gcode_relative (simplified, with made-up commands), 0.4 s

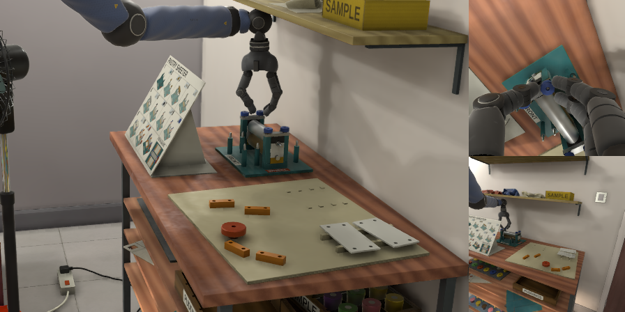R 986 -459 902, 2 -5 -100, 27 -96 5, 22, tips 0 -24 176, 15 17 176, -15 24 179. Base. Camera -1007 -1558 1464, 82 49 -30, 52 -85 4

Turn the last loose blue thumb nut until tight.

G91 G1 X-0.9 Y-0.2 Z6.2 A-0.1 B0.1 C15.3 S23.4
M100 (index) 0.0 0.9 0.0
M100 (base) -0.1 -0.1 0.0
